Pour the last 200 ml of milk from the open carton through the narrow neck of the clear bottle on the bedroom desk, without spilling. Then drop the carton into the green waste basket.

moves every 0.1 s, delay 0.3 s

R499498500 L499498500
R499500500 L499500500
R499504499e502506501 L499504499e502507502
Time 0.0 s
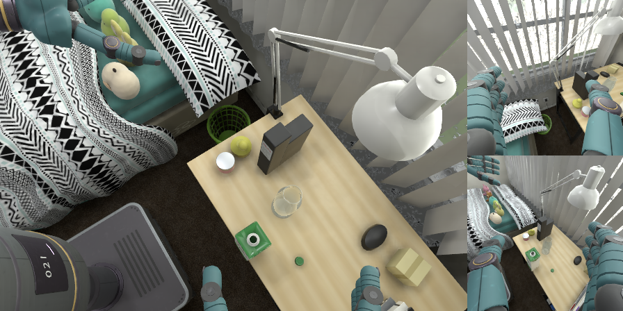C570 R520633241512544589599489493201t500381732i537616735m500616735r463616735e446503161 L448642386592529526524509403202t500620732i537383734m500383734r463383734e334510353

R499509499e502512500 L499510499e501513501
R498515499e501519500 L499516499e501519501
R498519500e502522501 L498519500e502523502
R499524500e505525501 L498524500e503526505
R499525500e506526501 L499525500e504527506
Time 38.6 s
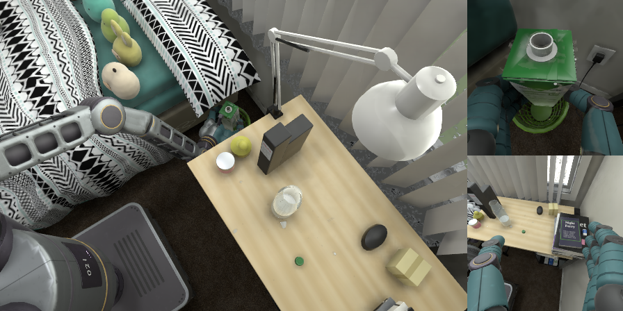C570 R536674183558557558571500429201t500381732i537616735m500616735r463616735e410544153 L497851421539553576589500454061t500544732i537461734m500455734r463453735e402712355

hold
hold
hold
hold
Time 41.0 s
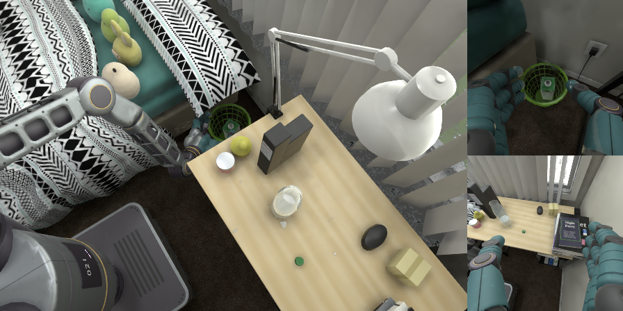C570 R536674183558557558571500429201t500381732i537616735m500616735r463616735e411544153 L481843405539553575589500454105t500567732i537435734m500434735r463434735e396700366

hold
L499499500
hold
hold
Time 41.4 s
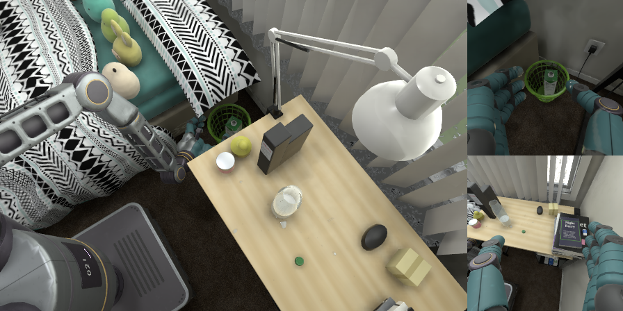C570 R536674183558557558571500429201t500381732i537616735m500616735r463616735e410544153 L475840400539553575589500454105t500567732i537435734m500434735r463434735e395699368

hold
hold
L501499500
hold
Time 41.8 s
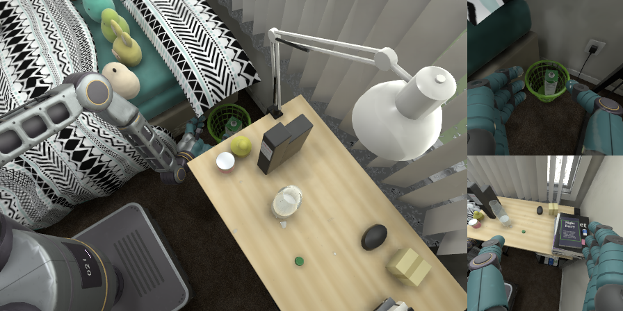C570 R536674183558557558571500429201t500381732i537616735m500616735r463616735e410544153 L475841400539553576589500454105t500567732i537435734m500434735r463435735e395699368

hold
hold
hold
L499498500
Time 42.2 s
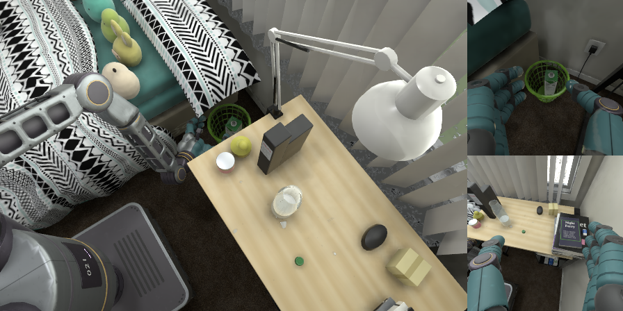C570 R536674183558557558571500429201t500381732i537616735m500616735r463616735e410544153 L476841400539553576589500454105t500567732i537435734m500434735r463435735e395699367

hold
hold
hold
hold
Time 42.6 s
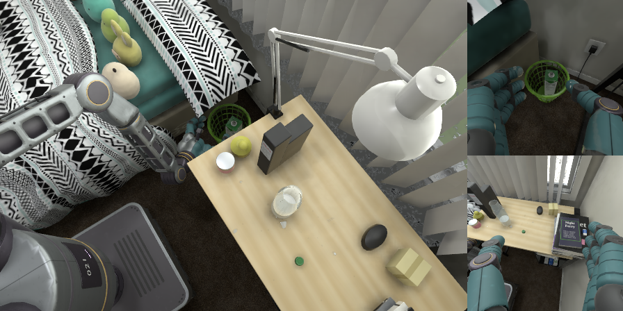C570 R536674183558557558571500429201t500381732i537616735m500616735r463616735e410544153 L476841400539553576589500454105t500567732i537435734m500434735r463435735e395699367

hold
hold
hold
hold
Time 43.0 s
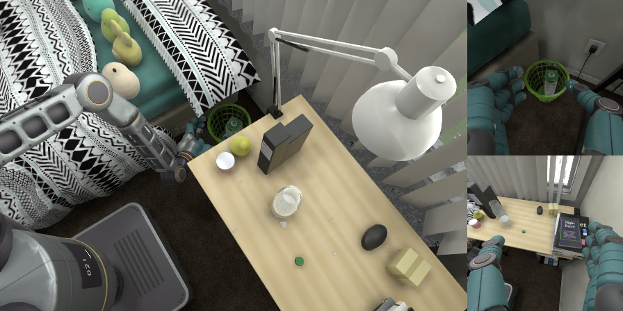C570 R536674183558557558571500429201t500381732i537616735m500616735r463616735e410544153 L476841400539553576589500454105t500567732i537435734m500434735r463435735e395699368

hold
hold
hold
hold
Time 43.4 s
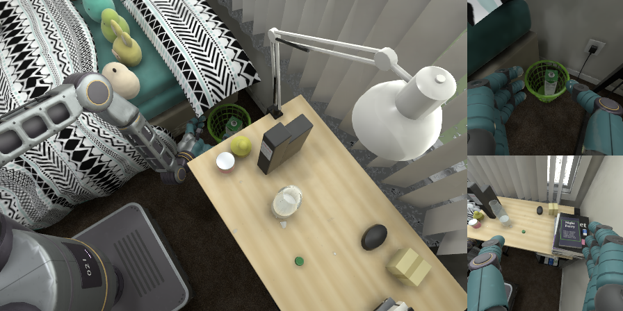C570 R536674183558557558571500429201t500381732i537616735m500616735r463616735e410544153 L476841400539553576589500454105t500567732i537435734m500434735r463435735e395699368

hold
hold
hold
hold
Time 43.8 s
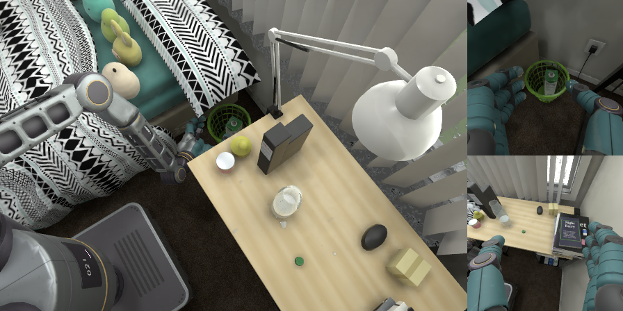C570 R536674183558557558571500429201t500381732i537616735m500616735r463616735e410544153 L476841400539553576589500454105t500567732i537435734m500434735r463435735e395699368

hold
hold
hold
hold
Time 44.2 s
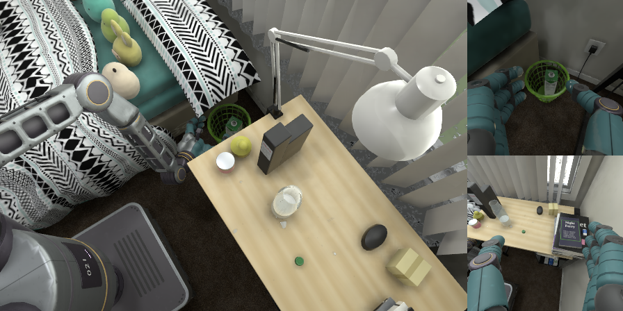C570 R536674183558557558571500429201t500381732i537616735m500616735r463616735e410544153 L476841400539553576589500454105t500567732i537435734m500434735r463435735e395699368

done
